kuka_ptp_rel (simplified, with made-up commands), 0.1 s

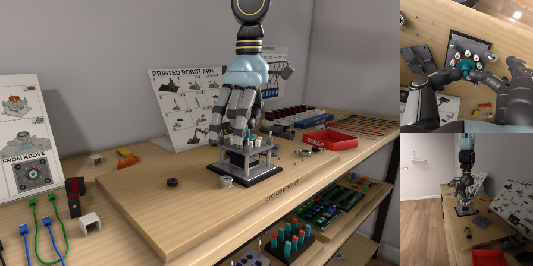R joints -34 60 1 115 -11 5 -64, 494 314 130, 0 0 -100, -34 94 1, 12, tips 0 -20 159, 30 95 176, 0 15 161, -30 95 176. Torso joints 858. Camera 73 726 293, 80 -53 -29, -55 -83 -1

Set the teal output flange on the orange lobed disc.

GRIP(14.1)
SET_thumb({thumb_x 0.0, thumb_y -1.2, thumb_z 0.1})
